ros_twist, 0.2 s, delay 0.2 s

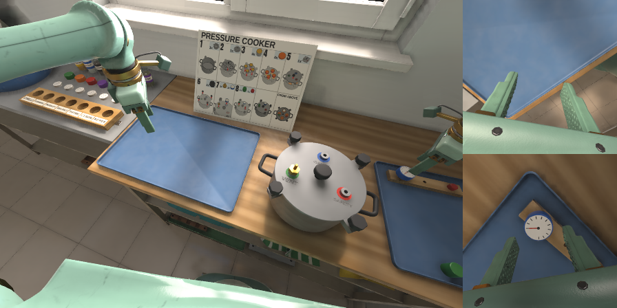R 517 -492 870, 0 2 -100, 75 -67 -1, 57. L 485 280 974, 1 -1 -100, -90 -44 -1, 56. Base. Head 8 54. Camera 158 10 1316, 58 8 -81, 14 -99 0

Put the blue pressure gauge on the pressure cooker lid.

right_twist: {linear: {x: 0.000, y: 0.001, z: -0.034}, angular: {x: 0.00, y: 0.00, z: 0.00}}
right_gripper: {position: 0.057}
left_twist: {linear: {x: 0.000, y: 0.000, z: 0.000}, angular: {x: 0.00, y: 0.00, z: 0.00}}
left_gripper: {position: 0.056}
cmd_vel: {linear: {x: 0.000, y: 0.000}, angular: {z: 0.00}}
head: {pan: 0.00, tilt: 0.00}
